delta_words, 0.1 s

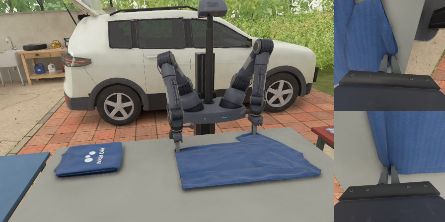R 25 732 1200, 0 100 0, 10 0 -100, 8. L 522 732 1364, 0 100 0, -10 0 100, 9. Base. Camera 747, -2 38 93, 100 5 0

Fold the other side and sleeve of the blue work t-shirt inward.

R right 1 down 3 near 2 tipaway 0 close 3 L right 1 down 3 near 3 tipaway 0 close 3 B500500500
